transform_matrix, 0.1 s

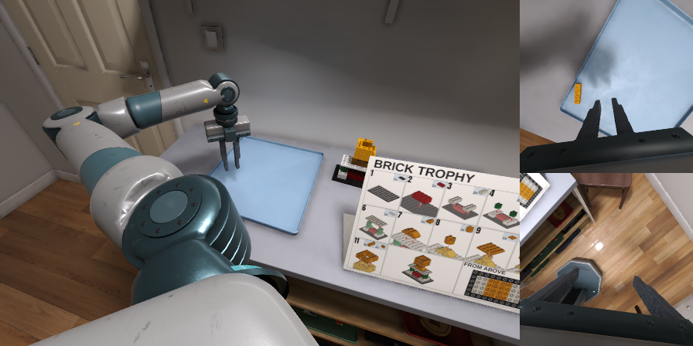R 441 -279 246, 0 0 -100, 0 -100 0, 128. L 224 673 98, 0 0 -100, 100 -9 0, 26. Base. Head 68 41. Camera 84 79 591, 28 70 -66, 93 -38 0
right matrix: 1.000 0.000 -0.002 0.441 0.000 -1.000 0.000 -0.279 -0.002 0.000 -1.000 0.246; gripper: 0.128
left matrix: 0.086 0.996 0.004 0.224 0.996 -0.086 -0.001 0.673 0.000 0.005 -1.000 0.098; gripper: 0.026
base: 0.000 0.000 0.000
head: 1.182 0.717

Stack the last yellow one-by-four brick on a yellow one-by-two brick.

right matrix: 1.000 0.000 -0.001 0.441 0.000 -1.000 0.000 -0.279 -0.001 0.000 -1.000 0.246
left matrix: 0.215 0.977 0.004 0.162 0.977 -0.215 -0.002 0.690 -0.001 0.004 -1.000 0.078
